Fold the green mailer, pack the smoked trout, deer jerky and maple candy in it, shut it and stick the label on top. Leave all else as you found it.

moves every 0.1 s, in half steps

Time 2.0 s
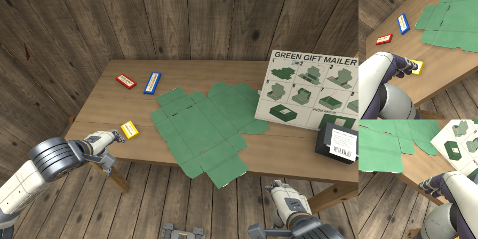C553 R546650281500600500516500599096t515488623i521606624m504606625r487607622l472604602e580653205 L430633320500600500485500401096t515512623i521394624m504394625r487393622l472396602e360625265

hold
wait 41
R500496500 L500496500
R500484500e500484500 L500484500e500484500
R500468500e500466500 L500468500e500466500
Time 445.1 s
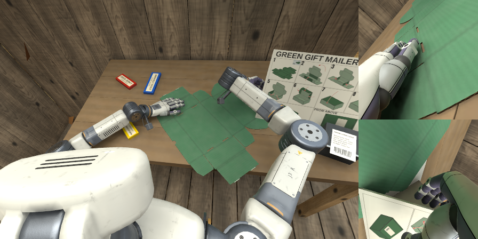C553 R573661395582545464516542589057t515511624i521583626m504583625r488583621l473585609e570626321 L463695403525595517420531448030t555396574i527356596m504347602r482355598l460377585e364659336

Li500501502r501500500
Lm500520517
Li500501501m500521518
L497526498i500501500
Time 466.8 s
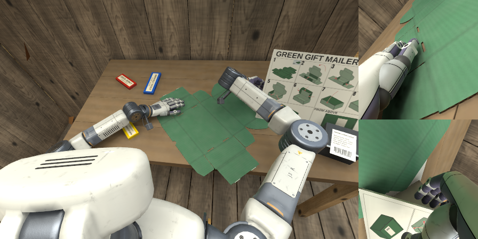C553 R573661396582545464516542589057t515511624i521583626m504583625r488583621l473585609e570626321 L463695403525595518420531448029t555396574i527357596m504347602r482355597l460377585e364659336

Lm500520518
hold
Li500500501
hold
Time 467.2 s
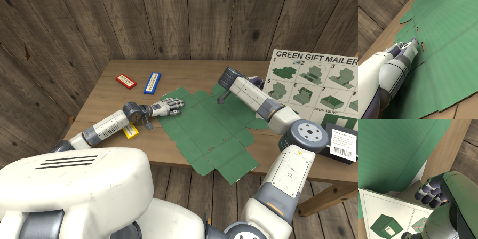C553 R573661396582545464516542589057t515511624i521583626m504583625r488583621l473585609e570626321 L463695403525595517420531448030t555396574i527356596m504346602r482355597l460377585e364659336

Li499500500
Li500501501
hold
Li500500499r501500501
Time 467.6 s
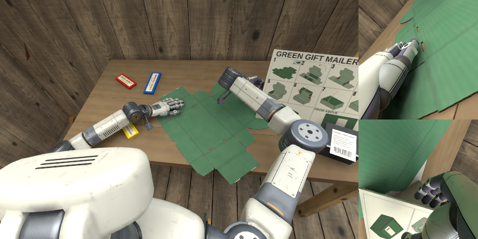C553 R573661396582545464516542589057t515511624i521583626m504583625r488583621l473585609e570626321 L463695403525595517420531448030t555396574i527356596m504346602r482355597l460377585e364659336

hold
Li500501501r501500500
Lr500501501
L497526489491496511500r500500499
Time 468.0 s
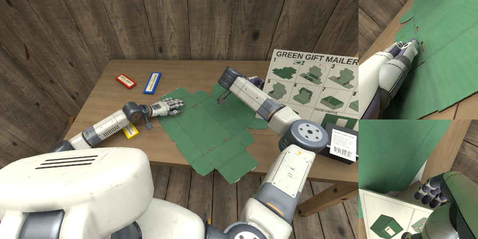C553 R573661396582545464516542589057t515511624i521583626m504583625r488583621l473585609e570626321 L463695403525595518420531448030t555396574i527356596m504347602r483355598l460377585e364659336

L498526480491494511500r500501500
L499526468489492510500m500521518r500500499
L498526461488490511500m501521518
L498526461490492513500m502521518r501499498
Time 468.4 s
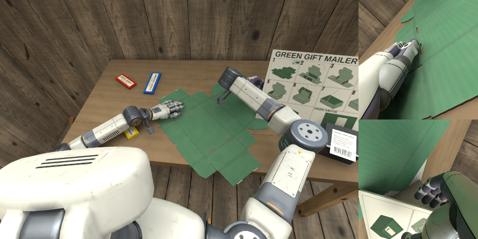C553 R573661396582545464516542589057t515511624i521583626m504583625r488583621l473585609e570626321 L463695398524595518423530444030t555396574i527356596m502347602r481356598l460377585e363661334

L500524467491494511500m503521518
L499504478r502499498
L499478490m504521518r502499497
L498460496r501498495
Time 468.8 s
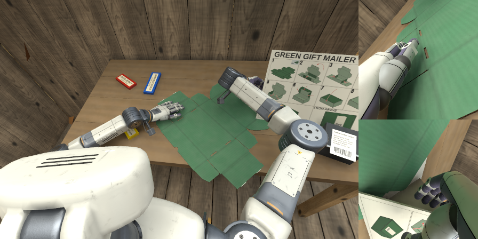C553 R573661396582545464516543589057t515511624i521583626m504583625r488583621l473585609e570626321 L463691394522596518424528441025t555396574i527357597m504356611r483356600l460377585e362661333

L499454497m503514511r499497496
L499468497m502509506
Lm500493495r500501501
Lm498485487
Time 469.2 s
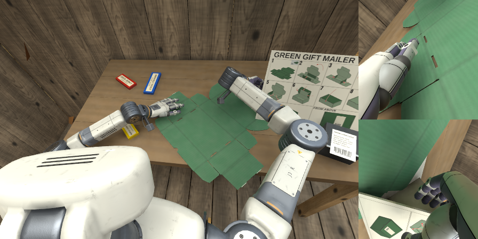C553 R573661396582545464516543589057t515511624i521583626m504583625r488583621l473585609e570626321 L463686394519597515423525441022t555396574i527357597m506361616r483355597l460377585e362658336

Lm498484486r500501501
Lm499489489
L500500500
hold
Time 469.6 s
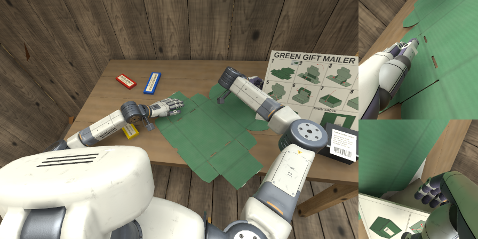C553 R573661396582545464516543589057t515511624i521583626m504583625r488583621l473585609e570626321 L463686394519597515423524441029t555396574i527357597m505347602r482355597l460377585e362658336

hold
hold
hold
hold
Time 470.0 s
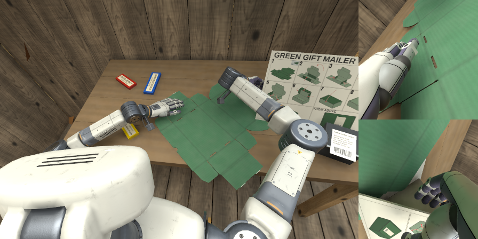C553 R573661396582545464516543589057t515511624i521583626m504583625r488583621l473585609e570626321 L463686394519597515423524441029t555396574i527357597m505347602r482355597l460377585e362658336

hold
hold
hold
hold
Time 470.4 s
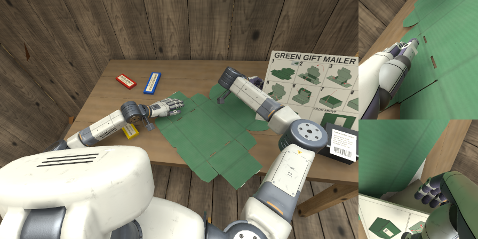C553 R573661396582545464516543589057t515511624i521583626m504583625r488583621l473585609e570626321 L463686394519597515423524441029t555396574i527357597m505347602r482355597l460377585e362658336

hold
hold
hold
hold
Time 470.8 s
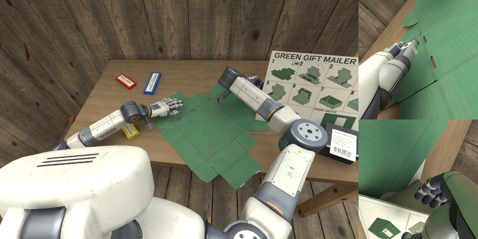C553 R573661396582545464516543589057t515511624i521583626m504583625r488583621l473585609e570626321 L463686394519597515423524441029t555396574i527357597m505347602r482355597l460377585e362658336

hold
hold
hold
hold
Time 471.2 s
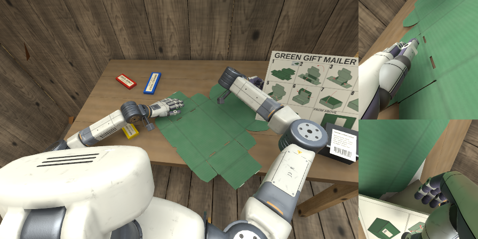C553 R573661396582545464516543589057t515511624i521583626m504583625r488583621l473585609e570626321 L463686394519597515423524441029t555396574i527357597m505347602r482355597l460377585e362658336

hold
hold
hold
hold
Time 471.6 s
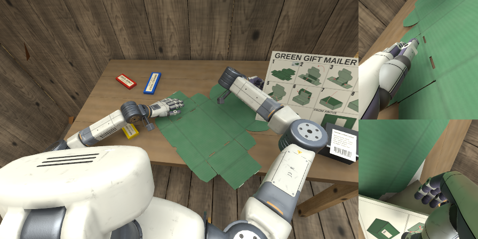C553 R573661396582545464516543589057t515511624i521583626m504583625r488583621l473585609e570626321 L463686394519597515423524441029t555396574i527357597m505347602r482355597l460377585e362658336

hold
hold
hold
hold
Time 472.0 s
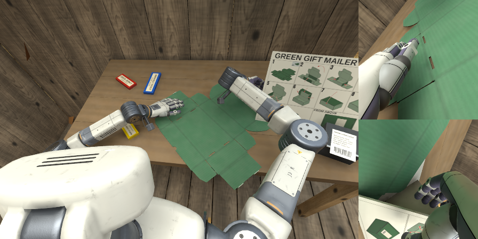C553 R573661396582545464516543589057t515511624i521583626m504583625r488583621l473585609e570626321 L463686394519597515423524441029t555396574i527357597m505347602r482355597l460377585e362658336

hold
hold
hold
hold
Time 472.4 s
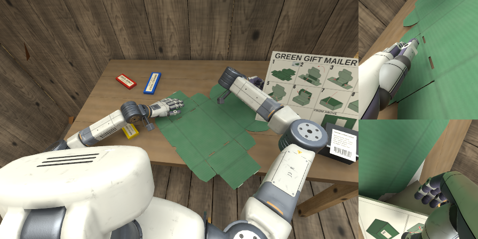C553 R573661396582545464516543589057t515511624i521583626m504583625r488583621l473585609e570626321 L463686394519597515423524441029t555396574i527357597m505347602r482355597l460377585e362658336

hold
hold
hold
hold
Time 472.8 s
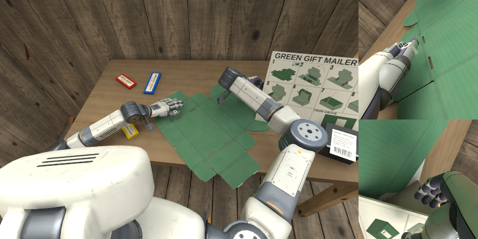C553 R573661396582545464516543589057t515511624i521583626m504583625r488583621l473585609e570626321 L463686394519597515423524441029t555396574i527357597m505347602r482355597l460377585e362658336

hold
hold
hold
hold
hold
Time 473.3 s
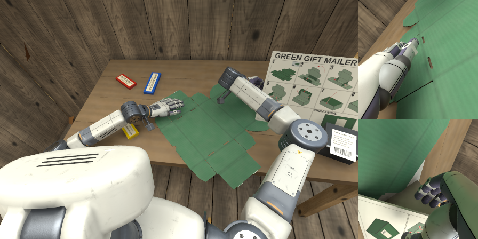C553 R573661396582545464516543589057t515511624i521583626m504583625r488583621l473585609e570626321 L463686394519597515423524441029t555396574i527357597m505347602r482355597l460377585e362658336

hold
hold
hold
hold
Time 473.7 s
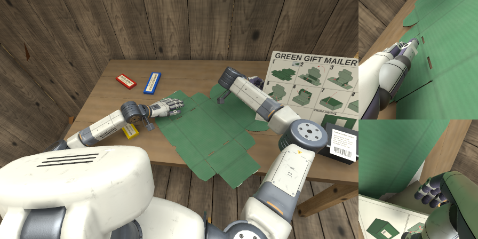C553 R573661396582545464516543589057t515511624i521583626m504583625r488583621l473585609e570626321 L463686394519597515423524441029t555396574i527357597m505347602r482355597l460377585e362658336

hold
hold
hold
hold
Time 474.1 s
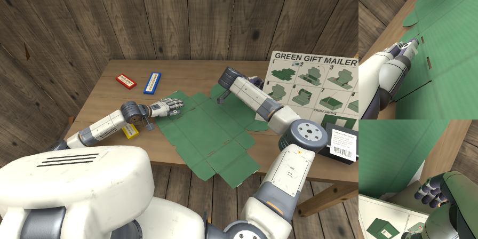C553 R573661396582545464516543589057t515511624i521583626m504583625r488583621l473585609e570626321 L463686394519597515423524441029t555396574i527357597m505347602r482355597l460377585e362658336

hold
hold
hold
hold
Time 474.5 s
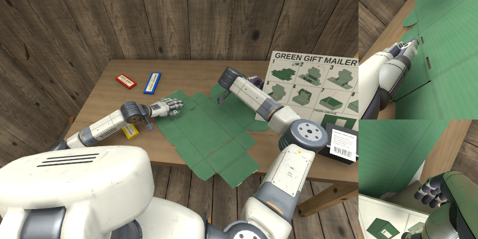C553 R573661396582545464516543589057t515511624i521583626m504583625r488583621l473585609e570626321 L463686394519597515423524441029t555396574i527357597m505347602r482355597l460377585e362658336

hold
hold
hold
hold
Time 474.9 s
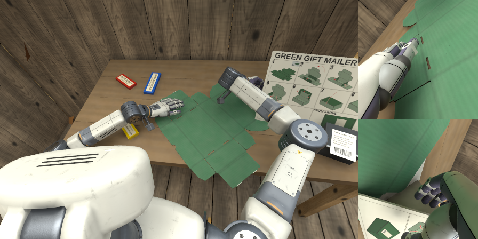C553 R573661396582545464516543589057t515511624i521583626m504583625r488583621l473585609e570626321 L463686394519597515423524441029t555396574i527357597m505347602r482355597l460377585e362658336

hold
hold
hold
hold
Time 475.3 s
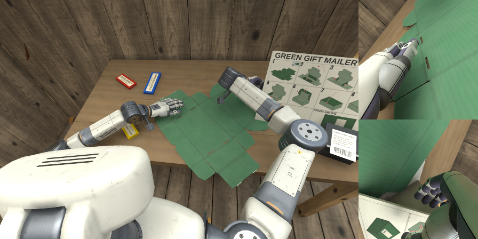C553 R573661396582545464516543589057t515511624i521583626m504583625r488583621l473585609e570626321 L463686394519597515423524441029t555396574i527357597m505347602r482355597l460377585e362658336

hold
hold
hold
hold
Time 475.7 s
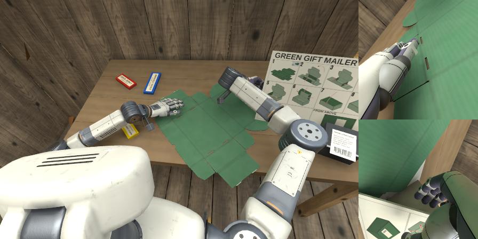C553 R573661396582545464516543589057t515511624i521583626m504583625r488583621l473585609e570626321 L463686394519597515423524441029t555396574i527357597m505347602r482355597l460377585e362658336

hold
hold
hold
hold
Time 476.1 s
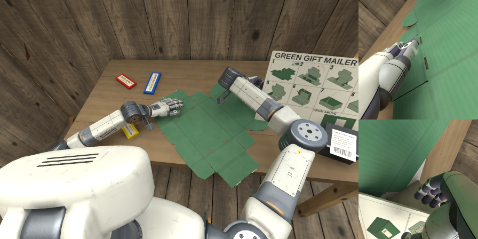C553 R573661396582545464516543589057t515511624i521583626m504583625r488583621l473585609e570626321 L463686394519597515423524441029t555396574i527357597m505347602r482355597l460377585e362658336

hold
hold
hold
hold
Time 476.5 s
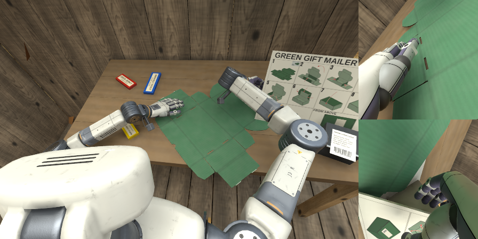C553 R573661396582545464516543589057t515511624i521583626m504583625r488583621l473585609e570626321 L463686394519597515423524441029t555396574i527357597m505347602r482355597l460377585e362658336

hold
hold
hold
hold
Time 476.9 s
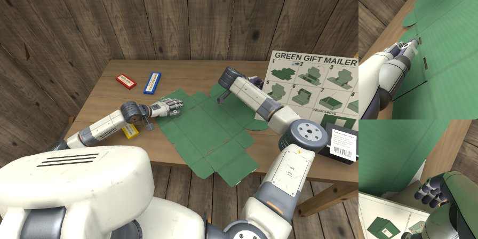C553 R573661396582545464516543589057t515511624i521583626m504583625r488583621l473585609e570626321 L463686394519597515423524441029t555396574i527357597m505347602r482355597l460377585e362658336

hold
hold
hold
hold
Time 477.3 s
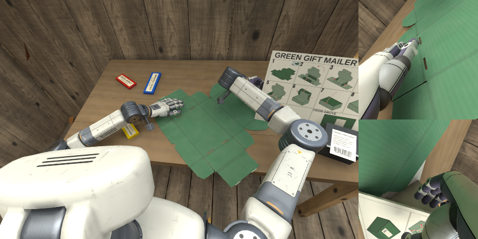C553 R573661396582545464516543589057t515511624i521583626m504583625r488583621l473585609e570626321 L463686394519597515423524441029t555396574i527357597m505347602r482355597l460377585e362658336

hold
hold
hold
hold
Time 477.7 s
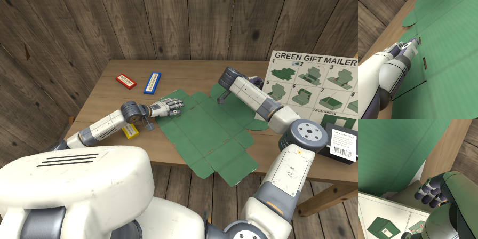C553 R573661396582545464516543589057t515511624i521583626m504583625r488583621l473585609e570626321 L463686394519597515423524441029t555396574i527357597m505347602r482355597l460377585e362658336

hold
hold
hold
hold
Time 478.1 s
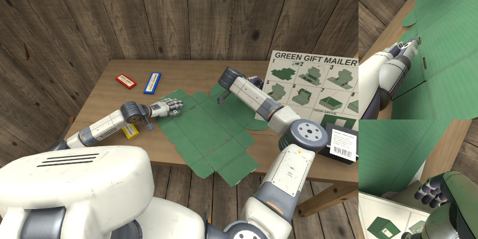C553 R573661396582545464516543589057t515511624i521583626m504583625r488583621l473585609e570626321 L463686394519597515423524441029t555396574i527357597m505347602r482355597l460377585e362658336

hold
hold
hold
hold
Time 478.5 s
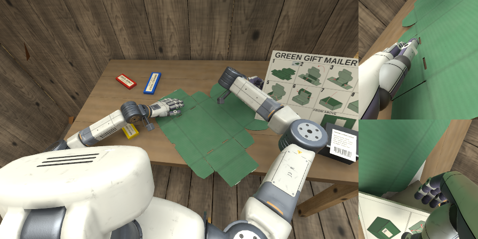C553 R573661396582545464516543589057t515511624i521583626m504583625r488583621l473585609e570626321 L463686394519597515423524441029t555396574i527357597m505347602r482355597l460377585e362658336

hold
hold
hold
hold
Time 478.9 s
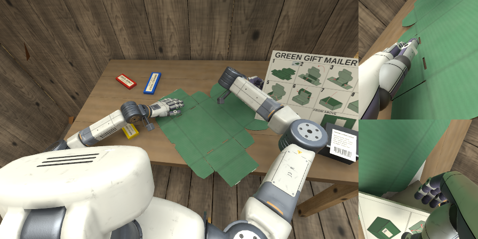C553 R573661396582545464516543589057t515511624i521583626m504583625r488583621l473585609e570626321 L463686394519597515423524441029t555396574i527357597m505347602r482355597l460377585e362658336

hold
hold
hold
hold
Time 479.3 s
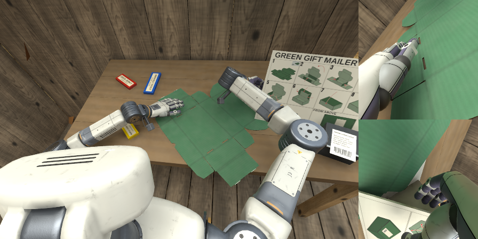C553 R573661396582545464516543589057t515511624i521583626m504583625r488583621l473585609e570626321 L463686394519597515423524441029t555396574i527357597m505347602r482355597l460377585e362658336

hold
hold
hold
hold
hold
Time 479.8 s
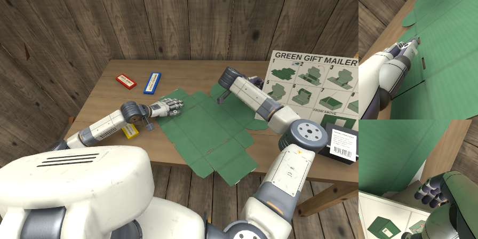C553 R573661396582545464516543589057t515511624i521583626m504583625r488583621l473585609e570626321 L463686394519597515423524441029t555396574i527357597m505347602r482355597l460377585e362658336

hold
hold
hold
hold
